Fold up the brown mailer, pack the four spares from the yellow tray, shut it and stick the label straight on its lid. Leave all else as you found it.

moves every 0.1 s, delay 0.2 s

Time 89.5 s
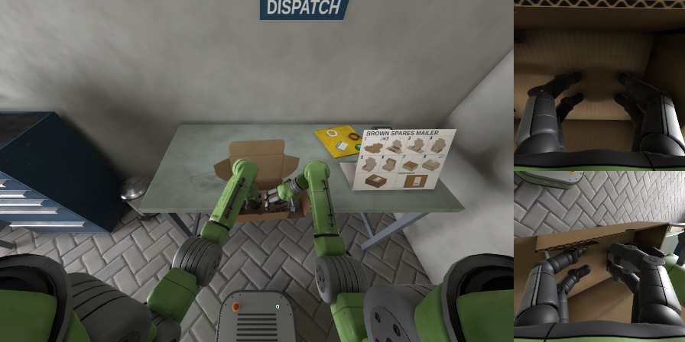C550 R518665341446584496416446494032t518474646i518523645m482523645r482478645e551620267 L492679350501600501400501494050t519533646i518467646m482467647r482533646e465620277 E500550

R528470515501500483500t500503499i500497499m500497499r500504499 Lt499500500m500501500
R543476519500500482500t500508498i500489498m500489498r500511497
R555484524500500483500t500513496i500482494m500482494r500518494
R561492526501500485500t500499501i500502501m500501501r500499501 Lr500505502
R565498525501500487500t500496501i500506502m500506502
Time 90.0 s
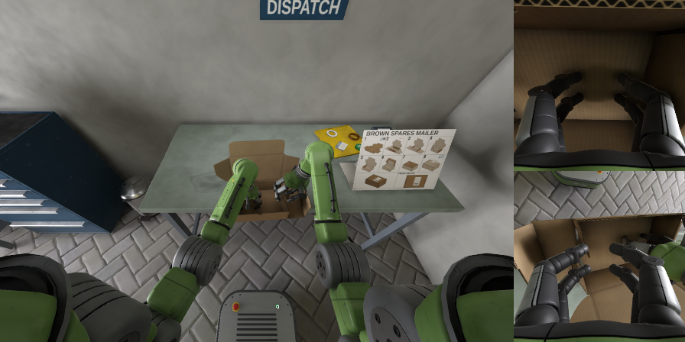C550 R533653347470595498405470493025t518478646i518520645m482520645r482480645e551613273 L492679350500600501400501494050t518533647i518467647m482467647r482533647e465620278 E500550

R559504521501500490500t500493502
R535513513500500493500
R510522505500500496500 Li500486502
R497530501 Lm500499500
R495532501
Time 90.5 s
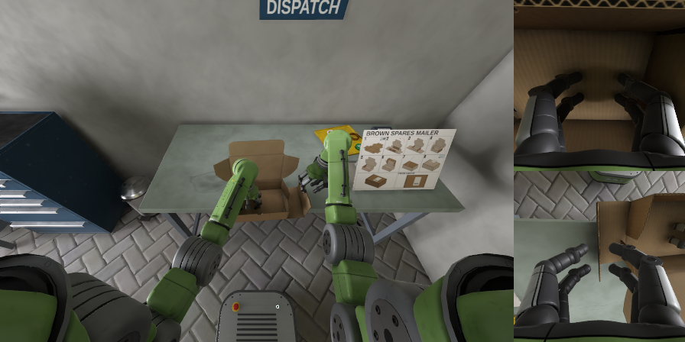C550 R558653356486599499401486493029t518477646i518522646m482522646r482478647e556610283 L492679349500600501400500494050t518533647i518467646m482467647r482533647e464620277 E500550

R496526501
R498517501 Lt500501500
R499509501
Lt501501500
hold
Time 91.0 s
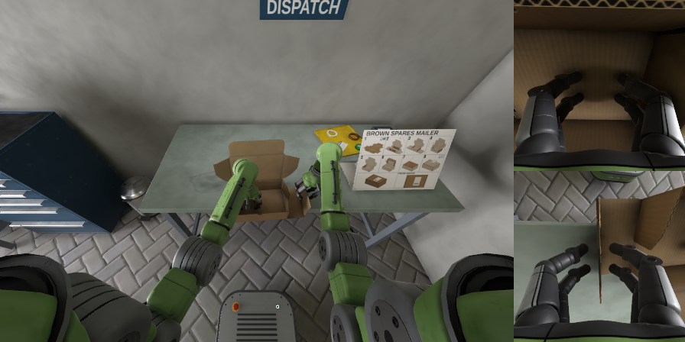C550 R557666355488599499401487493030t518477646i518522646m482523646r482477647e556618282 L492679350500600501400500494050t518533647i518467646m482467646r482533647e465620277 E500550

R500501502 Lr500506501
Li500486503r500506502
hold
Rt500504500i500497500m500497500r500504500
Rt500505500i500496500m500496500r500505500 Lt500500501
Ri500496500m500495500r500505500
Rt500505500i500496500m500495500r500505500 Li500485503
Rt500505500i500496500m500495500r500505500 Lt499500500
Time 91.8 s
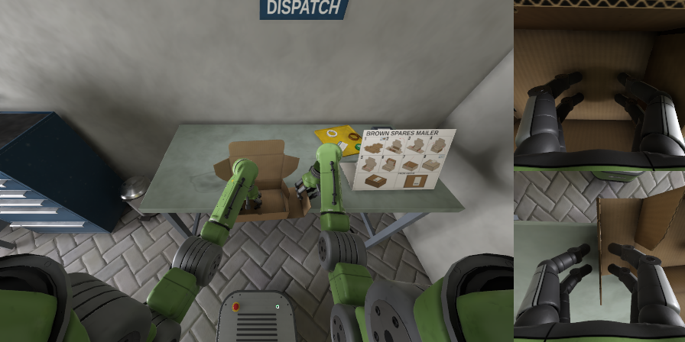C550 R557667356488599499401487493023t518481646i518520646m482520646r482481647e555618282 L492679350501600501400501494050t519533647i518467646m482467646r482533646e465620277 E500550

Ri500496500m500495500r500505500
Rt500505500i500496500m500495500r500505500
Rt500505500i500496500m500495500r500505500
Ri500496500m500495500r500505500
Rt500505500i500496500m500495500r500505500
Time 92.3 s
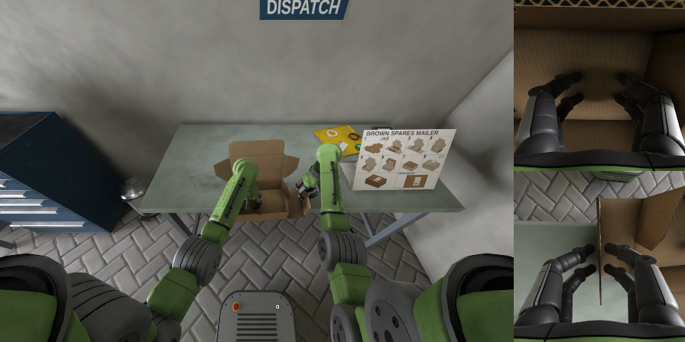C550 R557667356488599499401487493013t518486646i518515646m482514646r482487647e555618282 L492679350500600501400500494050t518533647i518467646m482467647r482533647e465620277 E500550

Rt500505500i500496500m500495500r500505500
Ri500496500m500495500r500505500
R499500501t500499500i500495500m500499500r500501500
R498497501i500498500m500500499
R497493501500499499500t500505498i500495498m500493497r500508497
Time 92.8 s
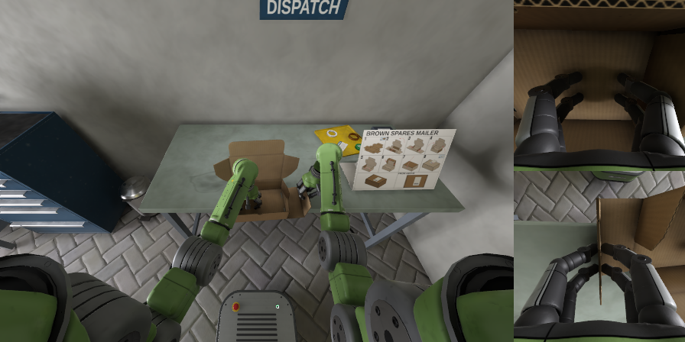C550 R557666356488599499401488493001t518493647i518510647m482509647r482493648e555618282 L492679350500600501400501494050t518533647i518467646m482467647r482533647e465620277 E500550

R494488501500499498500t500511496i500489494m500486494r500515493 Li500484502
R490484501500500498500t500514494i500484491m500482491r500519490
R486480501500500498500i500483491m500482491
R481479500500500498500t500511495r500517491 Lt501500500
R476479500500500498500i500484492
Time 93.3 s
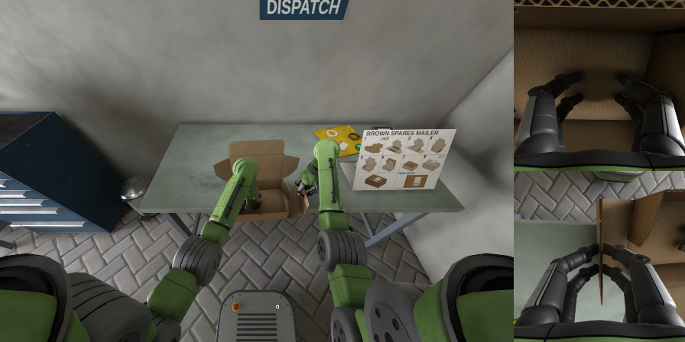C550 R554662355490599499401490492000t518494646i518508646m482508647r482494647e554616281 L492679350500600501400500494050t518533647i518467646m482467647r482533647e465620277 E500550

R471474500500500498500 Lr500506502
R467476500500500498500 Lr500504501
R464481500500500498500 Lt499500500i500482504
R466494499500500498500 Li500487502r500503501
R471498499500500499500 Li500488502
